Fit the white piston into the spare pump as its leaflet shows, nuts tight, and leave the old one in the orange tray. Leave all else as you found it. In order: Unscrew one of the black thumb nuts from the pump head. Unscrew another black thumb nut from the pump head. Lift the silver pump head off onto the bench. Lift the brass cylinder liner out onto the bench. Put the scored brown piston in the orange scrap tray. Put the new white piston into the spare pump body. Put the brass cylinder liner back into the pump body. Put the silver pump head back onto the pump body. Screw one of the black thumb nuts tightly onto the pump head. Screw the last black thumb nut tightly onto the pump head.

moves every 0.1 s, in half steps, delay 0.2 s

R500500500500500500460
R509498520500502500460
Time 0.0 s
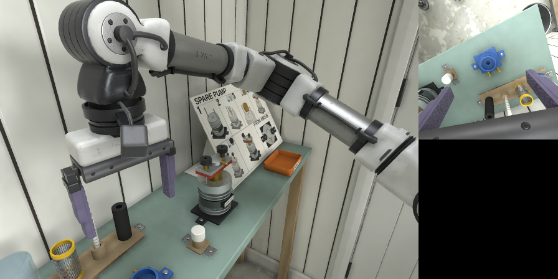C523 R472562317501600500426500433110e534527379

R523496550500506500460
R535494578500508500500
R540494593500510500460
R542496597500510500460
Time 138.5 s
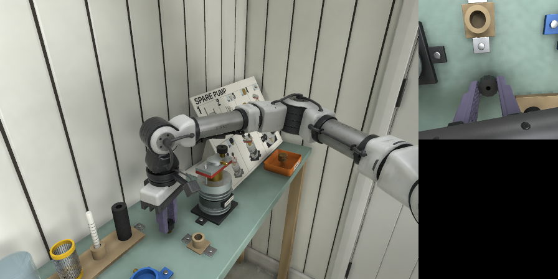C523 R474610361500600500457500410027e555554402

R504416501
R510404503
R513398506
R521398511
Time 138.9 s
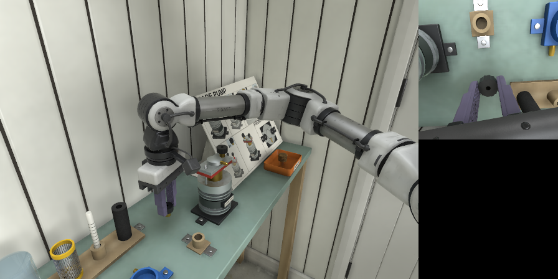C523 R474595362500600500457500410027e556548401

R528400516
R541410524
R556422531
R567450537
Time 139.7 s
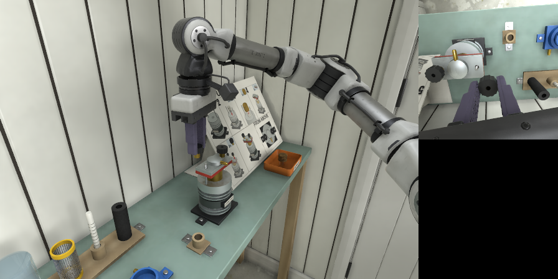C523 R493565373500600500456500410027e573532403

hold
hold
hold
hold
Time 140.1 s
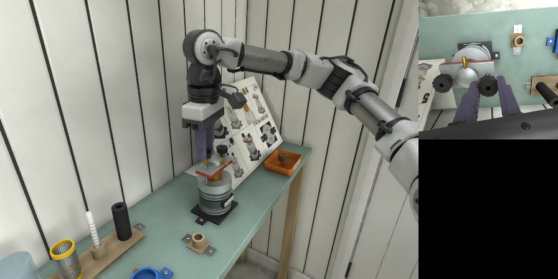C523 R497569375500600500456500410027e580532404

R500504500
R500508502
R500512502
R500514500
R500516500
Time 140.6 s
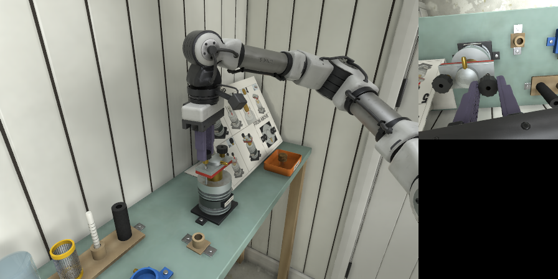C523 R497570375500600500456500410027e580533404

R500514500
R500508500
R500504500
hold
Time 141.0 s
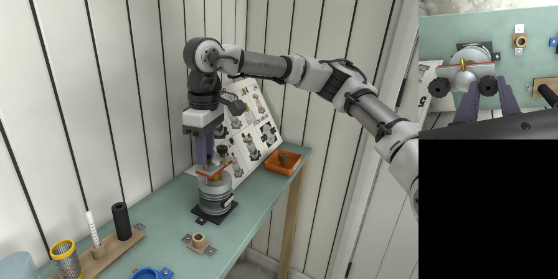C523 R497573375500600500456500410027e580534405

hold
R500506500500546500500
R500506500500592500500
R500506500500610500500
R500506500500612500500
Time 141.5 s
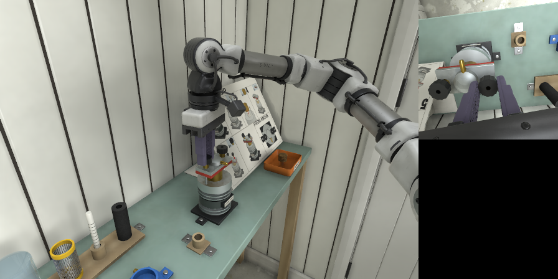C523 R497573375500600500445500417027e580533405

R500506500500612500500e505482493
R500506500500612500500e503492496
R500506500500612500500e500506502
R500506500500614500500e502500500
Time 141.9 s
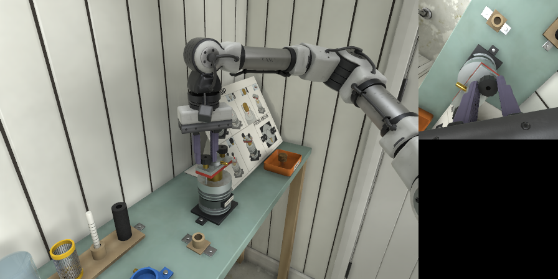C523 R497573375500600500401500483027e582526402

R500506500500614502500e500506502
R500506500500612502500e502500500
R500506500500612500500e500506502
R500506500500612500500e502498500
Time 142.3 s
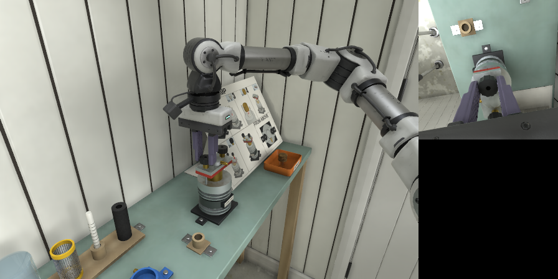C523 R497573375500600500422500562027e582526402

R500506500500612502500e502506502
R500504500500614502500e502500500
R500504500500612500500e500504502
R500504500500612500500e500496498
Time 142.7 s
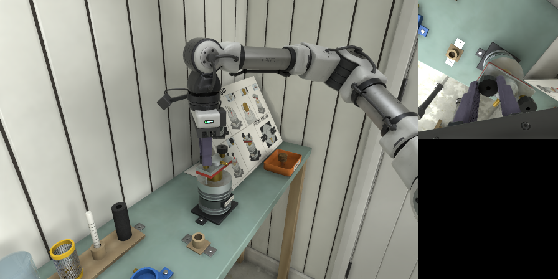C523 R497573375500600500493500600027e582526402

R500504500500612500500e500504502
R500504500500614500500e502498500
R500502500500614502500e500504502
R500502500500612502500e502498498
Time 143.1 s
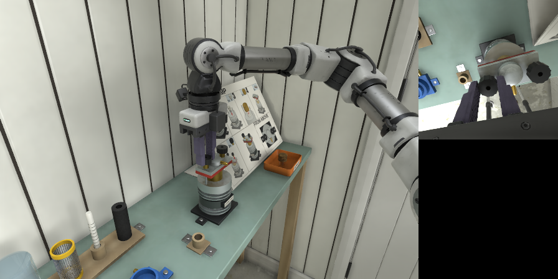C523 R497573375500600500569500572027e582526402

R500502500500612502500e500506502
R500502500500612502500e502500500
R500500500500612502500e500504502
R500500500500604502511e502496498
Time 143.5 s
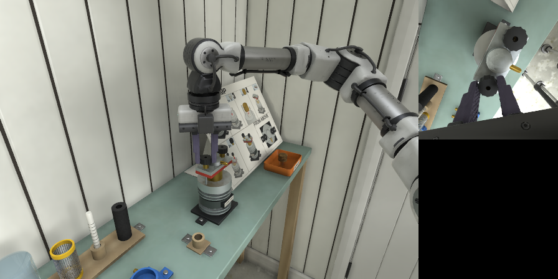C523 R497573375500600500600500497027e582526402

R500500500500566502500
hold
hold
hold
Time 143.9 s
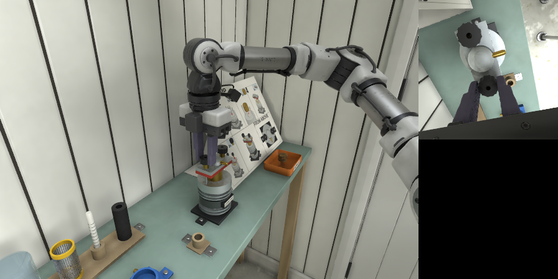C523 R497573375500600500575500434027e582525402

R500500500500500500500
R498500500500492500500
R498500500500454500500
R500500500500412500500
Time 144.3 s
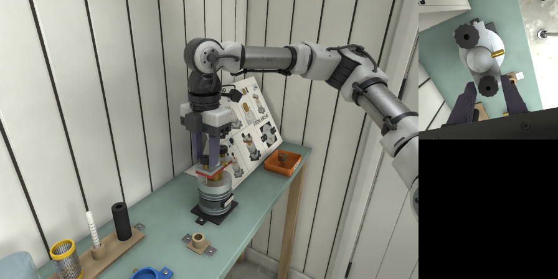C523 R497573375500600500574500433038e583525402

R500500500500392500500e487546516
R500500500500390500500
R500500500502390500500
R500500500502390500500e496506501
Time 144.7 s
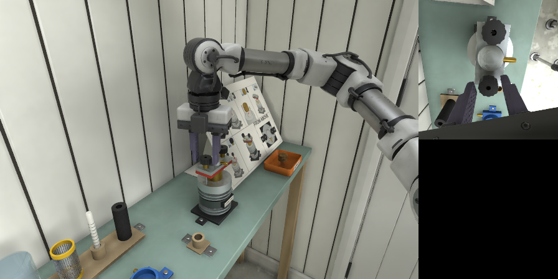C523 R497573375500600500598500481038e581531404

R500502500500388498500
R500500500500388498500e500498500
R500500500500390500500e502496498
R502498500500390500500e507490497
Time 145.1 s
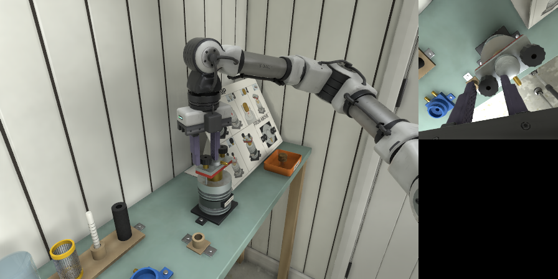C523 R497573375500600500580500560038e579536405

R500500500500388500500e502496498
R500500500500388500500e498504502
R500502500500390500500e500500500
R500502500500390500500
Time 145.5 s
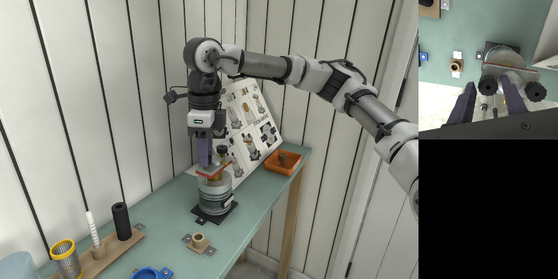C523 R497573375500600500510500600038e580534405

R500500500500390500500e500500500
R498500500500388500500e500498500
R500498500502388500500e502494498
R500500500500388500500e502500500
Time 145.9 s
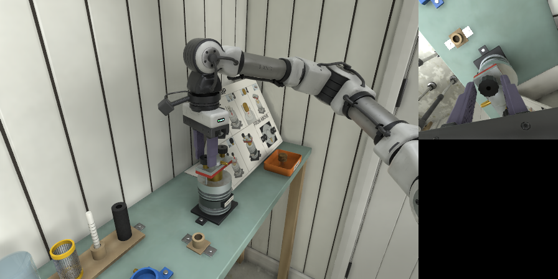C523 R497573375500600500433500574038e579535405

R500500500500390498500e498504502
R500500500500390498500e500498500
R500500500500388500500
R500500500500388500500e502496498
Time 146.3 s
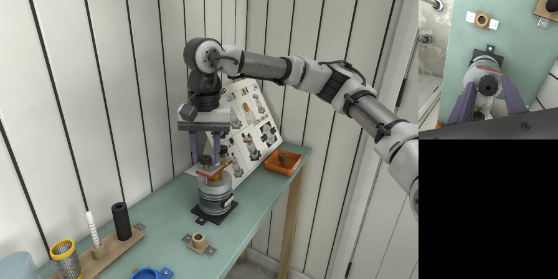C523 R497573375500600500400500500038e579535405

R500502500500390500500
R500500500502398500500e500500500
R500500500500436500500
R502498500500476498500
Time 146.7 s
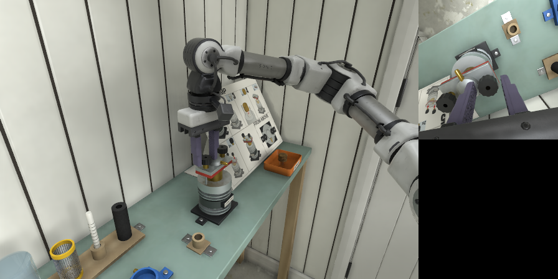C523 R497573375500600500432500426038e579536405

R500500500
R500500500500500500478
R500500500
hold
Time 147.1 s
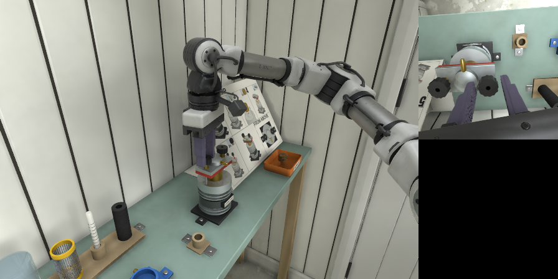C523 R497573375500600500457500410038e579536405

hold
R500500500500508500500
R500500500500546500500
R500502500500588500500
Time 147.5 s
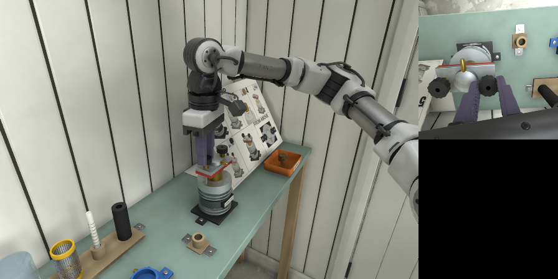C523 R497573375500600500457500410026e579536405

R500502500500608500500e514456486
R500502500500612500500
R500502500500612500500e507478493
R500502500500610502500e502494498
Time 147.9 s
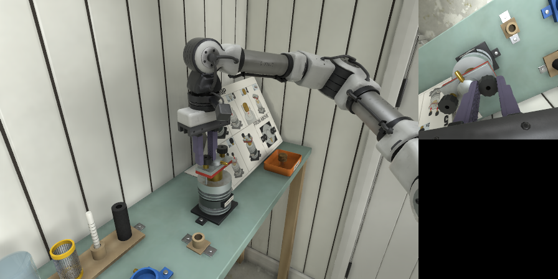C523 R497573375500600500416500445026e581530404

R500502500500610502500e502502500
R500502500500612502500e502500500
R500502500500612502500e500504502
R500502500500610502500e502500500
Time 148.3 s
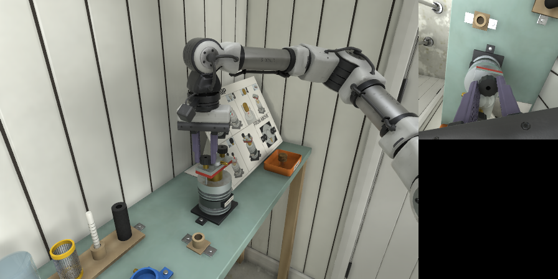C523 R497573375500600500403500525026e582527402

R500502500500610502500e502502500
R500502500500612502500e502502500
R500502500500612500500e502494498
R500502500500610500500e502498500
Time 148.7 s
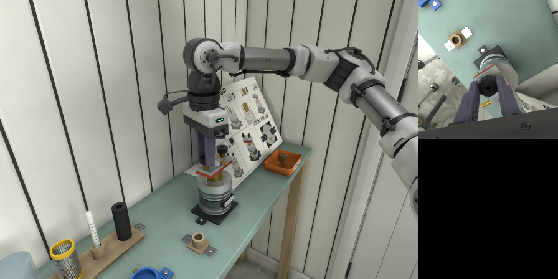C523 R497573375500600500454500589026e582527402

R500502500500610500500e502500500
R500502500500612500500e500502500
R500502500500612500500e497510504
R500502500500610500500e500506502
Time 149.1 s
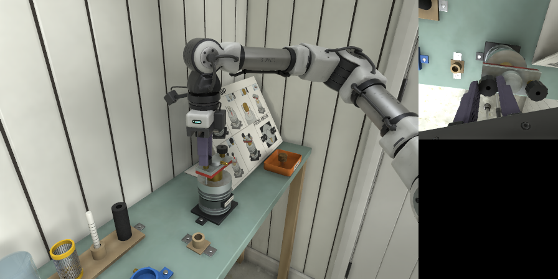C523 R497573375500600500534500594026e582526402

R500502500500610500500e503492496
R500502500500612500500e502498500
R500502500500612500500e499512506
R500502500500612500500e500506502
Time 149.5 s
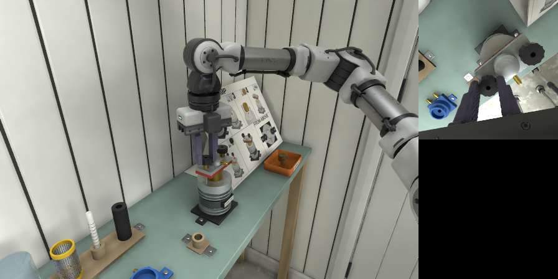C523 R497573375500600500593500538026e582526402

R500502500500612500500
R500502500500604500512e505480493
R500502500502564500500
R500502500502522500500
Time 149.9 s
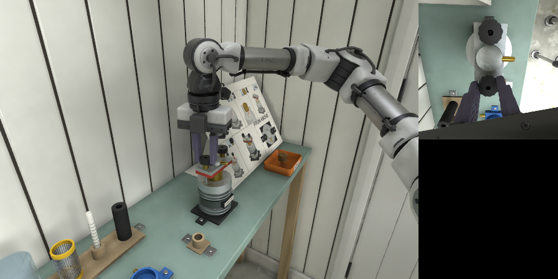C523 R497573375500600500590500456026e582525402

Re500506502
R500502500500500500500
hold
hold
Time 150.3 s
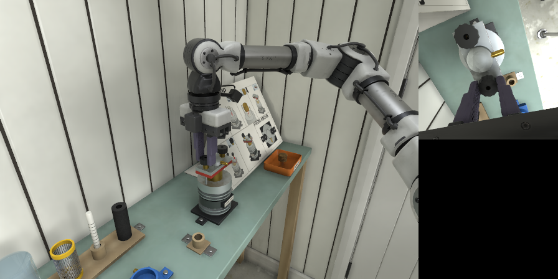C523 R497573375500600500574500432026e583524401

hold
hold
hold
hold
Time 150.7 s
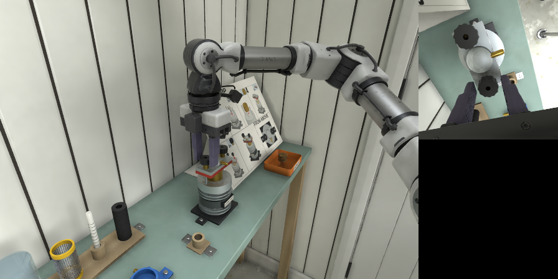C523 R497574375500600500574500432038e583525401

hold
R500498500500454500500
R500498500500406500500
R500500500500390500500
R500502500500390500500
R500500500500388500500
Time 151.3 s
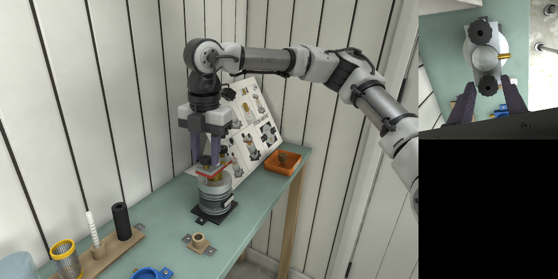C523 R497573375500600500592500461038e582528403

R500500500502388500500e491522507
R500500500502390500500e496508501
R500500500500390500500e498506502
R500500500500388498500e500494498
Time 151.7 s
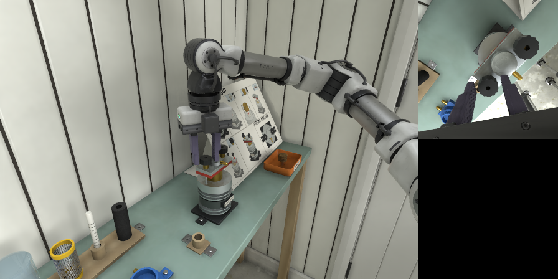C523 R497573375500600500591500542038e580535405

R500500500500388500500
R500500500500390500500e504500501
R500500500500390500500e500500500
R500500500502390500500e500494498
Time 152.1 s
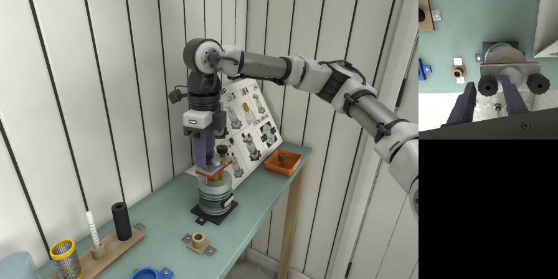C523 R497573375500600500530500595038e579536405

R500500500500388500500e500500500
R500500500500388498500e500494498
R500500500500390498500e500494498
R500500500500390500500e500506502
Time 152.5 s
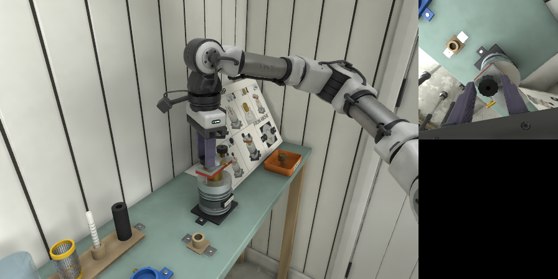C523 R497573375500600500450500587038e580535405

R500500500500388500500e502500500
R500502500500388500500
R500500500500390500500e500496498
R498500500500390500500e502498500
